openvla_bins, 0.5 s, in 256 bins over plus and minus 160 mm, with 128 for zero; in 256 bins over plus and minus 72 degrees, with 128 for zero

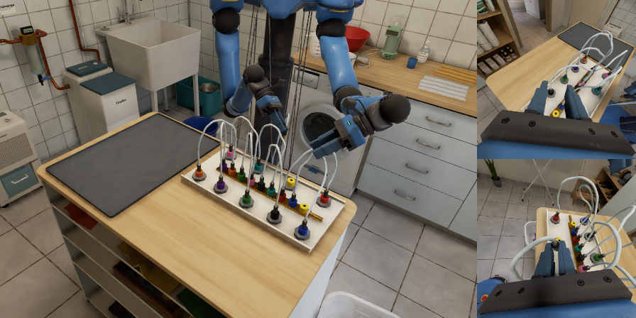R 154 -105 1212, 45 88 -15, -50 11 -86, 13. L 218 -27 964, -83 46 31, 2 -53 85, 35. Base. Camera 820, 5 -80 -60

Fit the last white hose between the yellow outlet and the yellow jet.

72 56 108 110 105 107 0 70 73 171 118 124 137 120 128 128 128
